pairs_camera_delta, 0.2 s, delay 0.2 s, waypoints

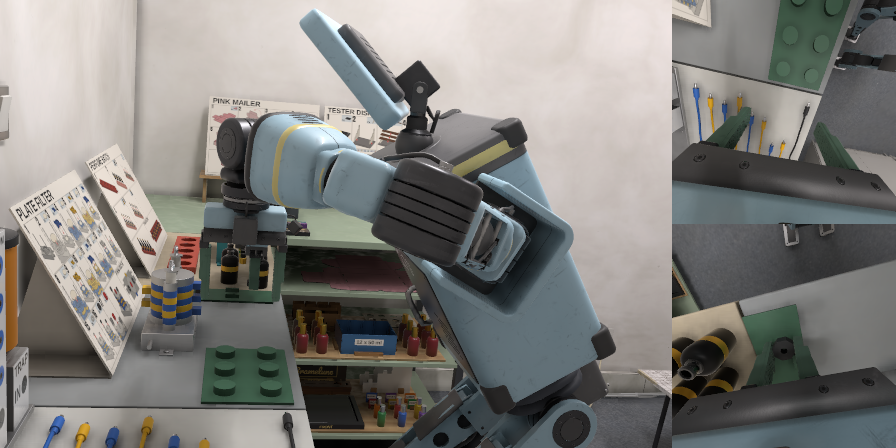R -182 128 1507, -8 98 20, 14 21 -97, 27. L -135 94 967, -9 98 20, 99 6 15, 88. Base. Camera 484, 9 -98 -20

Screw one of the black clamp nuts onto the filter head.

R: position x=-27 y=-32 z=-89 rotation rx=+1.4 ry=-11.2 rz=-2.3 grip=-11 | L: position x=+0 y=+1 z=+0 rotation rx=+0.4 ry=-0.1 rz=-0.1 | base forward=+0 left=+0 turn_left=+0.0
